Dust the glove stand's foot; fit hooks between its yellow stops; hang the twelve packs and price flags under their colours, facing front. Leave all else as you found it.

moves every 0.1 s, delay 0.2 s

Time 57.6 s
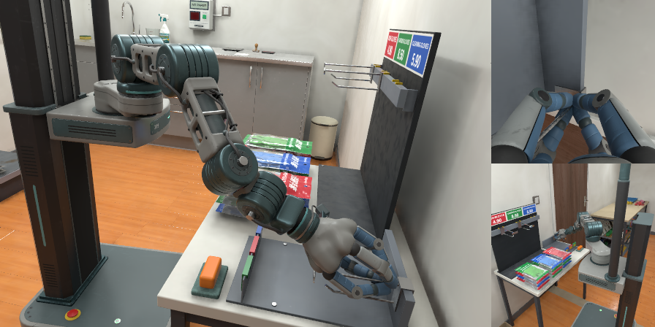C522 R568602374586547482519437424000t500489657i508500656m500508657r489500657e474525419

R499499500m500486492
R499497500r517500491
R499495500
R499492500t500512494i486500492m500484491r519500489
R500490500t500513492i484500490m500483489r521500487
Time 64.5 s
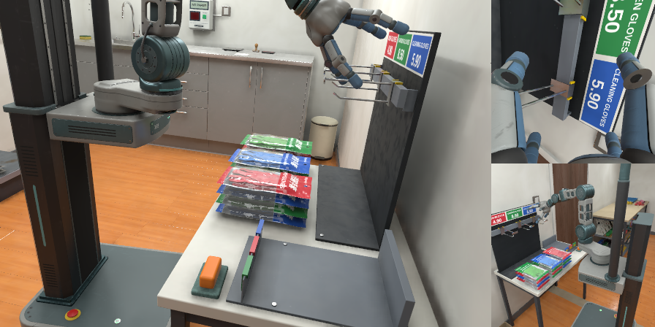C522 R565515454582557494541434438160t500407657i593500658m500593658r406500657e447462484

R470513517493484511500
R471516517494485512500
R472520516494485512500
R473523515494484512500
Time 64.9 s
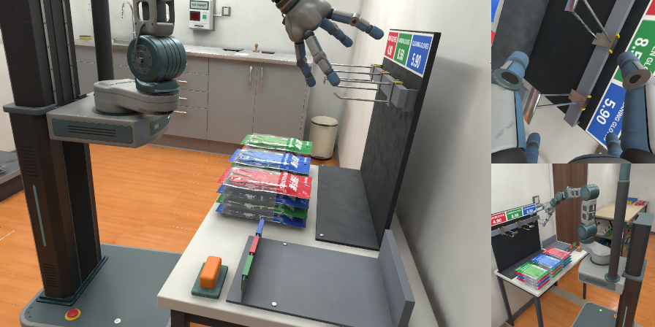C522 R552520461572569504563436456160t500406657i593500658m500593657r406500657e440462484

R474526514494484512500
R476528512493485512500
R477530511493485512500
R478532510494485512500
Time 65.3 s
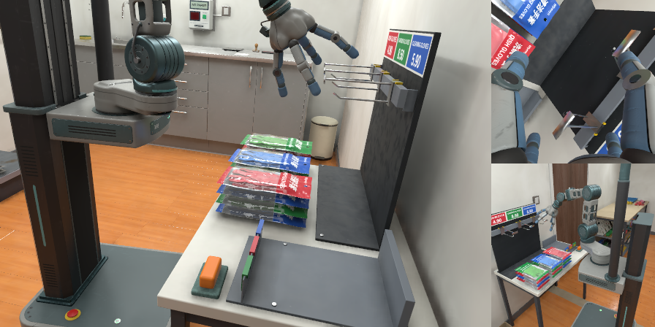C522 R540531466559580511580444478160t500406657i593500658m500593657r406500657e438462484

R479535507494485512500
R480537504493485511500
R481539502493485511500
R481540500493485512500
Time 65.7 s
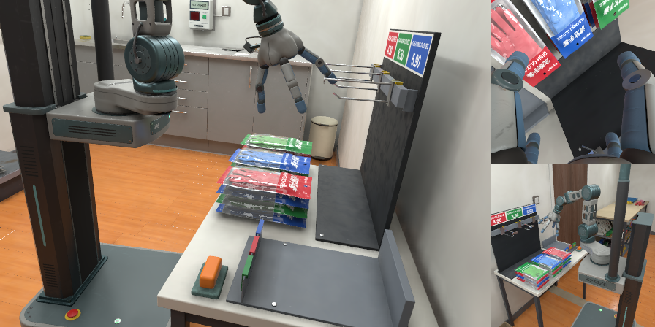C522 R531545469542590513590457502160t500406657i593500658m500593657r406500657e441462482

R482541497493486512500
R482541495493486512500
R483541493493485511500
R483542491493485511500
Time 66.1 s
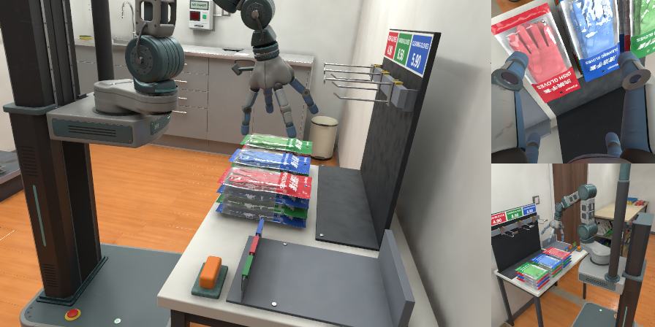C522 R523563468524596511593474526160t500406657i593500658m500593657r406500657e449462479

R485541491493486511500
R487538493494487510500
R491532495494489509500
R495527496495491507500
